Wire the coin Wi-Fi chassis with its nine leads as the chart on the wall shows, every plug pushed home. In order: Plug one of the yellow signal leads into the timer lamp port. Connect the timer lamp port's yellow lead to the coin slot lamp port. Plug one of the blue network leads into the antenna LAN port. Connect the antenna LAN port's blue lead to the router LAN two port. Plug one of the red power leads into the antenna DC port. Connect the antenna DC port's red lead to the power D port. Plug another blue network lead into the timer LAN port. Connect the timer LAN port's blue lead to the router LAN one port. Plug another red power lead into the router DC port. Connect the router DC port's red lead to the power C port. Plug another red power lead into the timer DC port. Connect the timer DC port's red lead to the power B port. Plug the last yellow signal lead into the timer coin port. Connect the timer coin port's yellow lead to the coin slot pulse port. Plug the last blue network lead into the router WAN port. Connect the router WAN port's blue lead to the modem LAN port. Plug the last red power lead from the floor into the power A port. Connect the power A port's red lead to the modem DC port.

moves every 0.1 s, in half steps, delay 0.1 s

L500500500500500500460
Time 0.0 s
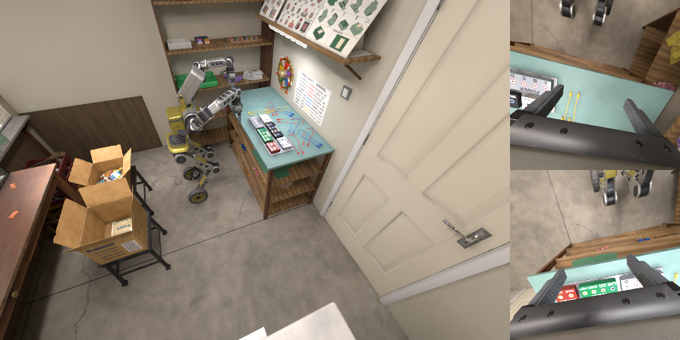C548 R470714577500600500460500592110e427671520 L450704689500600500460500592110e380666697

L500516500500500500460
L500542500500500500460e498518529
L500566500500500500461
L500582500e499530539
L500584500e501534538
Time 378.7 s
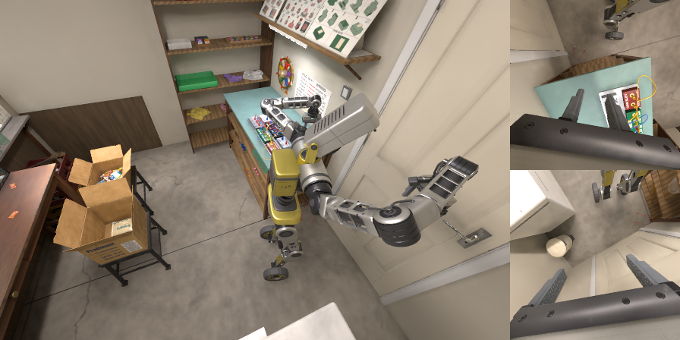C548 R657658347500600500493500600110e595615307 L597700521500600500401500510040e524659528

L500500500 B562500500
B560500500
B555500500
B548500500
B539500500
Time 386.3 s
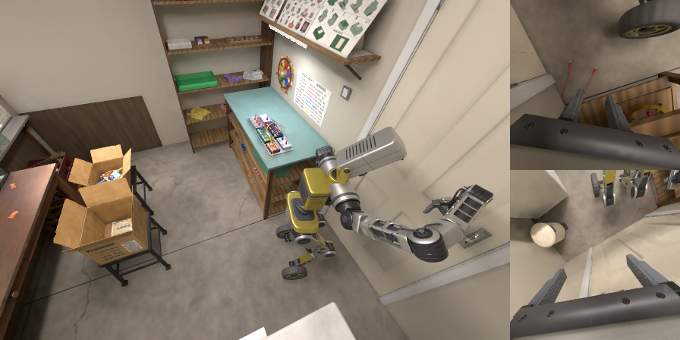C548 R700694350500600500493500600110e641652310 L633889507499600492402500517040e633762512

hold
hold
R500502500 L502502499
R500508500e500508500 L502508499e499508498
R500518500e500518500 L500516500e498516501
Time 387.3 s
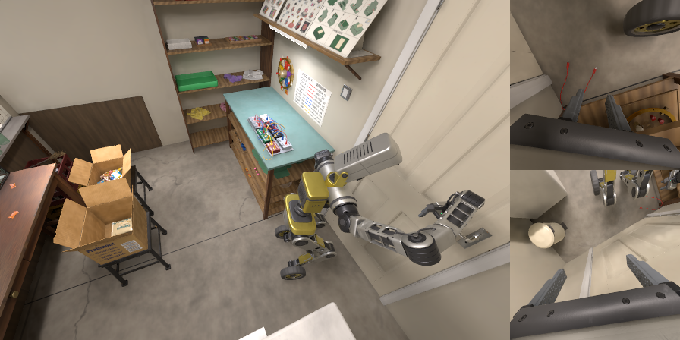C548 R700703350500600500493500600110e641659310 L633898507499600493401500517040e633770511

R500546500e501542497 L502546499e504546488
R500540500e500540500 L500540500e500540500
R501538502e501538502 L498538501e500538504
R501538502e501540502 L500540500e501540502
R500540500e500542500 L503542501e500542500
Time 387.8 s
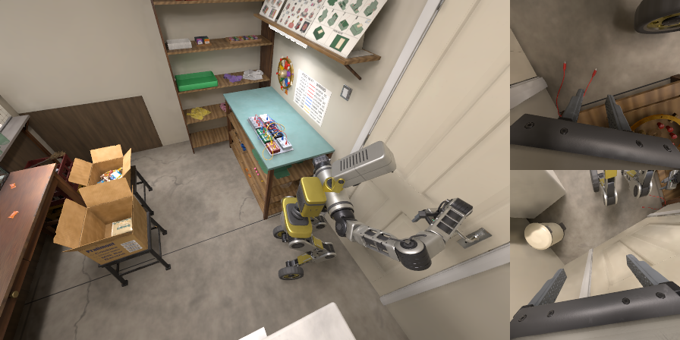C548 R700716350500600500493500600110e641671310 L633910507499600492401500517040e633782509

R500542500e500542500 L500542500e499542498
R500544500e499540498 L499542498e500542496
R500542500e500540500 L500540500e501540497
R500538500e500540500 L500538500e499538503
R500536500e500538500 L500538500e498538505
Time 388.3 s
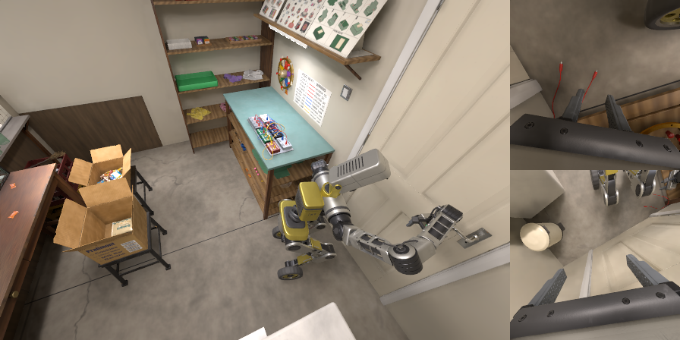C548 R700728350500600500493500600110e641685310 L633923507499600492401500517040e633796509

R500540500e500540500 L500542500e499542498
R500540500e500540500 L500540500e500540500
R500538500e500540500 L500538500e501538502
R500540500e500540500 L500540500e502540499
R500540500e500540500 L500540500e501540502
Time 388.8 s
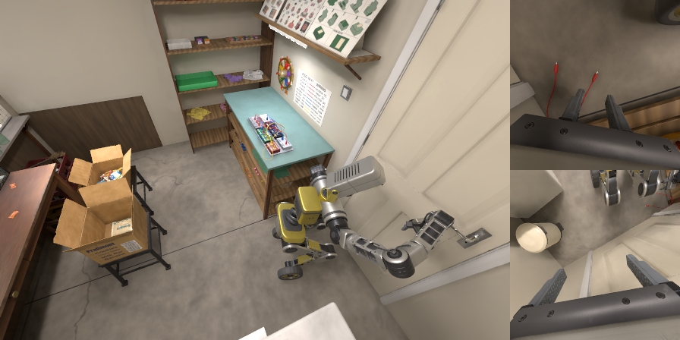C548 R700739350500600500493500600110e641696310 L633934507499600492401500517040e633807509

R500540500e500540500 L500540500e501540502
R500540500e500540500 L501542502e500542500
R500542500e500542500 L502542499e500542500
R500544500e500542500 L500542500e499542498
R500540500e500540500 L500540500e500540500
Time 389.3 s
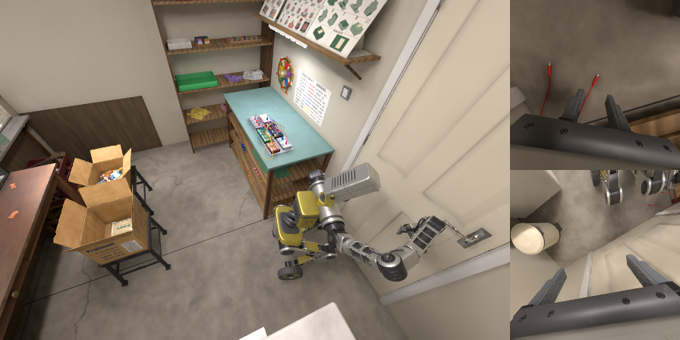C548 R700750350500600500493500600110e641705310 L633944507499600492401500517040e633816509

R500540500e500540500 L499540498e500540500
R500540500e500540500 L500540500e501540502
R500540500e500540500 L500540500e499540503
R500538500e500540500 L500540500e499540503
R500538500e500540500 L498538501e499538503
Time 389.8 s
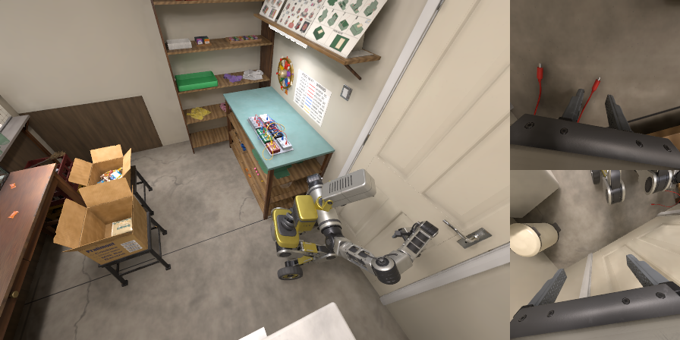C548 R700762350500600500493500600110e641719310 L633957507499600492401500517040e633830509

R500536500e500538500 L499534503e499534509
R500528500e499536503 L501528502e495528521
R500518500e499526503 L502520499e495520517
R500510500e500512500 L499510498e498512505
L500504500
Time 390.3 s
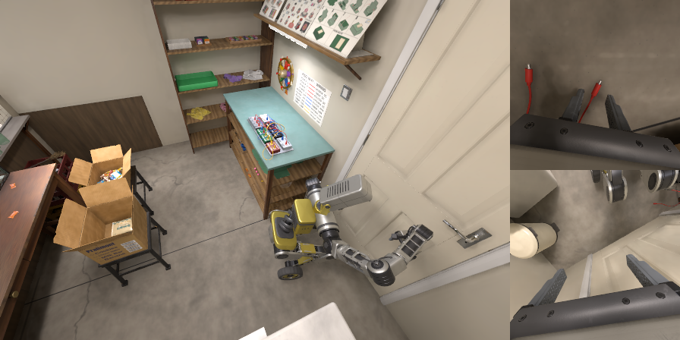C548 R700768350500600500493500600110e641726310 L633963507499600493401500517040e633836512

hold
hold
hold
L496512500500506500494
L496522500500512500500
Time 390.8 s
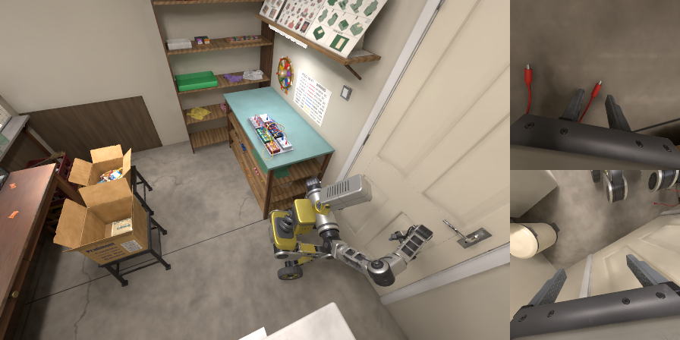C548 R700769350500600500493500600110e641726310 L633964507499600493402500518040e633836512

L497526497500510500500
L501524497500506500500
L503520497500504500500
L504514499500504500500
L500508500
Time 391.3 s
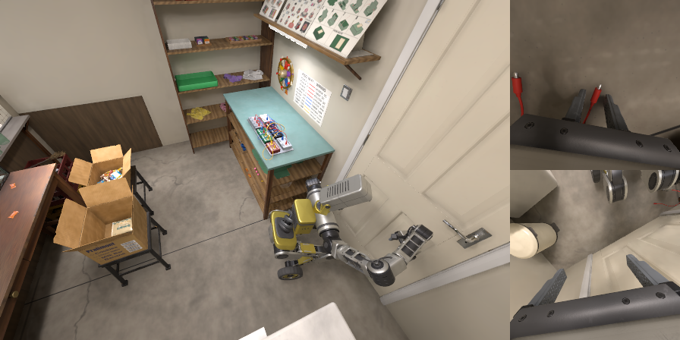C548 R700769350500600500493500600110e641726310 L633970506498600492403500525034e633843500

hold
hold
hold
L500500500500500500466
hold
hold
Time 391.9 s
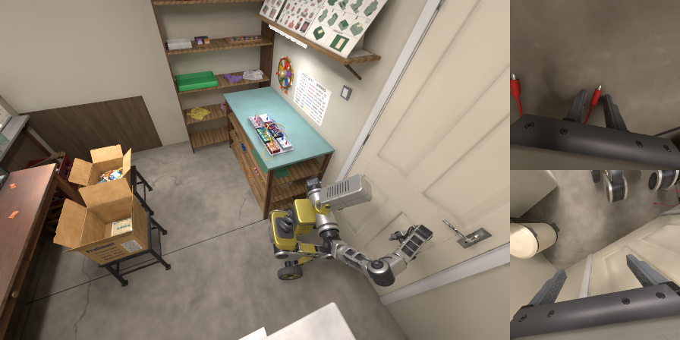C548 R700769350500600500493500600110e641726310 L633970506498600492403500526016e631845498

hold
hold
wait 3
R500496500 L500498500
R500490500e500490500 L500492500e499490503
R500484500e500482500 L500484500e496484500
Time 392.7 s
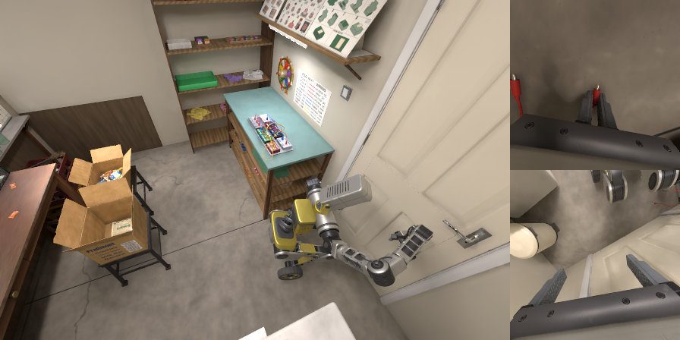C548 R700768350500600500493500600110e641726310 L633970506498600492403500526010e631844498

R500480500e499476498 L500476500e497478499
R500474500e499472498 L500472500e499472498
R500466500e500466500 L500466500e499466498
R500460500e500460500 L499460498e503458503
R500456500e500458500 L500454500e507450514
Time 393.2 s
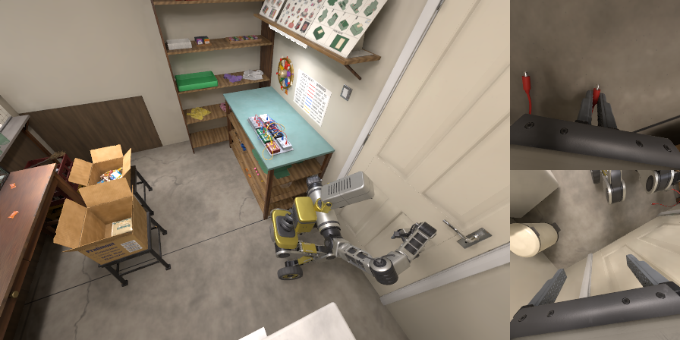C548 R700761350500600500493500600110e641719310 L633963506498600492403500526010e631837498

R500450500e499458503 L501448502e510444526
R500452500e499458503 L500452500e506450517
R500456500e500458500 L500458500e502456506
R500462500e500460500 L499460498e500460500
R500462500e500460500 L500460500e499460498
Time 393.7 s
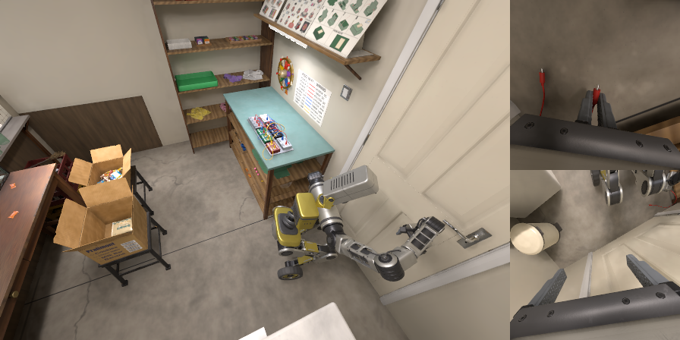C548 R700749350500600500493500600110e641708311 L633950506498600492403500526010e633824502

R500460500e500460500 L500460500e499460498
R500460500e500460500 L500460500e500460500
R500462500e500460500 L500462500e499462496
R500460500e500460500 L500460500e500460500
R500460500e500460500 L497460499e499460498
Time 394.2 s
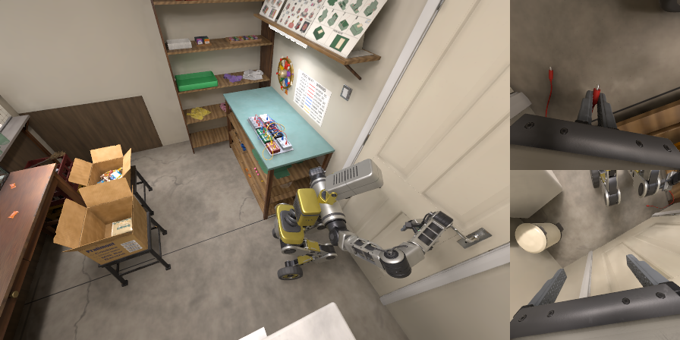C548 R700738350500600500493500600110e641696311 L633939506498600492403500526010e633813502

R500460500e500460500 L501458502e500458500
R500462500e500460500 L500460500e499460498
R500458500e500460500 L500458500e501458504
R500458500e500460500 L499460498e501458502
R500460500e500460500 L501460502e500460500
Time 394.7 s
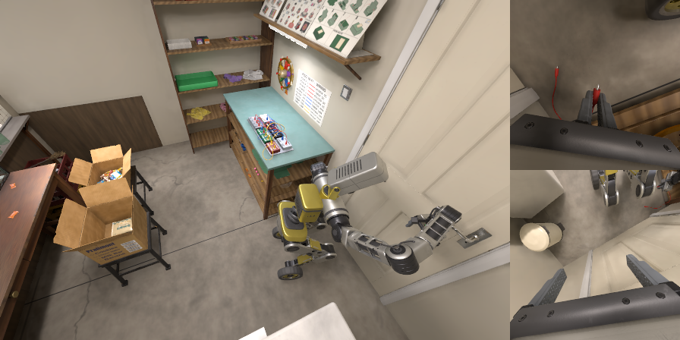C548 R700726350500600500493500600110e641685311 L632928506498600492403500526010e633801502

R500462500e500460500 L499462498e499462496
R500462500e500460500 L499462498e499462496
R500462500e500460500 L500462500e499462496
R500458500e500460500 L501458502e501458504
R500458500e500460500 L500458500e501458504
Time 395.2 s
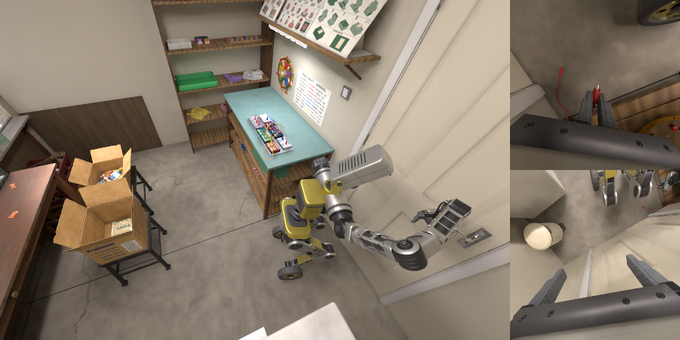C548 R700715350500600500493500600110e641674311 L633917506498600492403500526010e633790501

R500462500e500460500 L500460500e500460500
R500464500e500460500 L499462498e499462496
R500460500e500460500 L500460500e500460500
R500460500e500460500 L500460500e500460500
R500458500e500460500 L501460502e501460502
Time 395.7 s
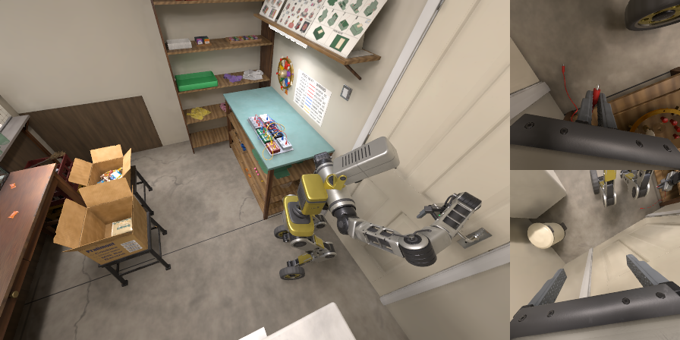C548 R700703350500600500493500600110e641660311 L633904506498600492403500526010e633777502

R500462500e500462500 L500462500e499462498
R500462500e500462500 L500460500e500460500
R500460500e500460500 L499460498e500460500
R500460500e500460500 L501460502e499460498
R500458500e500460500 L500460500e500460500
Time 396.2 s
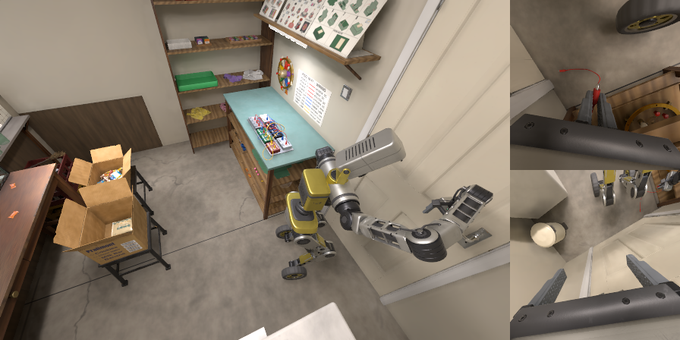C548 R700693350500600500493500600110e641652311 L633894506498600492403500526010e633768502

R500462500e500460500 L500460500e499460498
R500460500e500460500 L500458500e500458500
R500458500e500458500 L500458500e501458502
R500458500e500460500 L501460502e500460500
R500460500e500460500 L500460500e500460500
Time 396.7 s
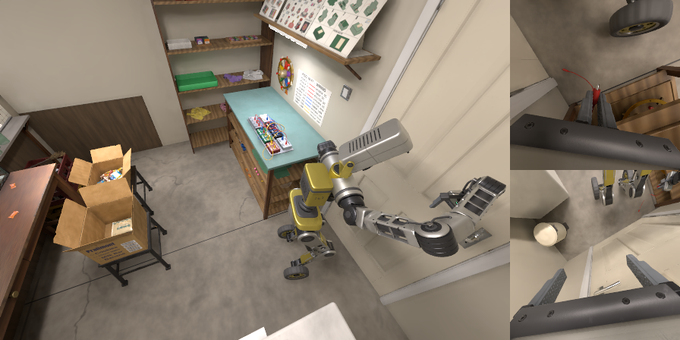C548 R700681350500600500493500600110e641640311 L633883506498600492403500526010e633757502

R500462500e500460500 L499462498e499462496
R500466500e499462498 L500464500e497466491
R500470500e501462497 L500470500e490472478
R500476500e501470497 L500476500e489480476
R500482500e501480497 L499482498e496484489
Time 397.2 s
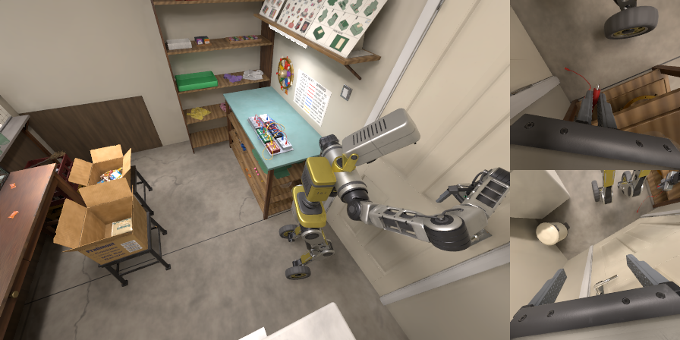C548 R700671350500600500493500600110e641629310 L633873506498600492403500526010e632747499

R500488500e500490500 L502490499e499490498
Le501496502
hold
hold
hold
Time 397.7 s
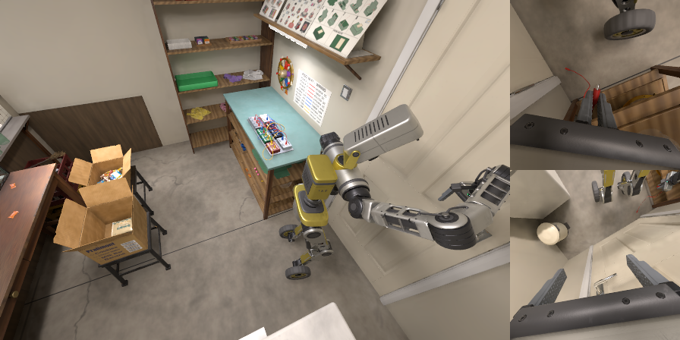C548 R700669350500600500493500600110e641627310 L633871506498600492403500526010e631745498

hold
L503480501502496499500
L508460499502494499500
L519444493500492500500
L522428490498490501500
